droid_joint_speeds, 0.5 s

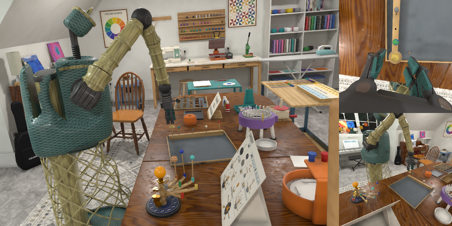R joints 138 -16 28 117 -39 -20 93, 582 73 911, 9 -5 -99, -44 -90 0, 58. Torso joints 678. Base. Camera 132 -1646 1560, 24 92 -32, 96 -27 -8

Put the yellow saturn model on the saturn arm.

[-0.06, 0.00, -0.01, -0.02, -0.12, 0.01, 0.10, 0.49, -0.002, 0.000, 0.000, 0.000]
